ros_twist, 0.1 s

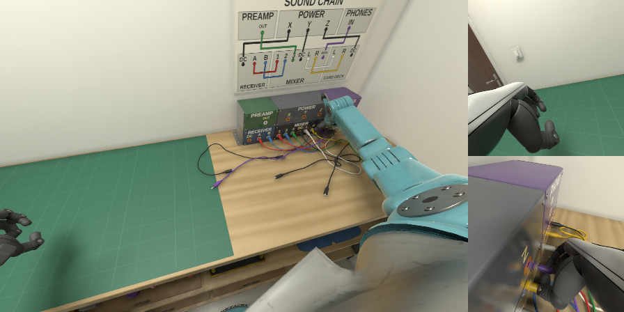R 479 -727 17, 55 5 -83, -40 -86 -31, 5, tips 15 35 104, 18 65 108, 7 45 62. L 525 242 119, 38 -28 -88, -90 -32 -29, 12, tips 17 -28 107, 17 -66 108, 6 -44 74. Base. Head -33 45. Camera 150 -44 509, 59 -39 -71, -55 -84 0

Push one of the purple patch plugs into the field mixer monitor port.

right_twist: {linear: {x: 0.000, y: 0.000, z: 0.000}, angular: {x: 0.00, y: 0.00, z: 0.00}}
right_gripper: {position: 0.005}
right_thumb: {thumb_x: 0.000, thumb_y: 0.000, thumb_z: 0.000}
right_index: {index_x: 0.000, index_y: 0.000, index_z: 0.000}
right_middle: {middle_x: 0.000, middle_y: 0.000, middle_z: 0.000}
left_twist: {linear: {x: 0.000, y: 0.000, z: 0.000}, angular: {x: 0.00, y: 0.00, z: 0.00}}
left_gripper: {position: 0.012}
left_thumb: {thumb_x: 0.000, thumb_y: 0.000, thumb_z: 0.000}
left_index: {index_x: 0.000, index_y: 0.000, index_z: 0.000}
left_middle: {middle_x: 0.000, middle_y: 0.000, middle_z: 0.000}
cmd_vel: {linear: {x: 0.000, y: 0.000}, angular: {z: 0.00}}
head: {pan: 0.00, tilt: 0.00}
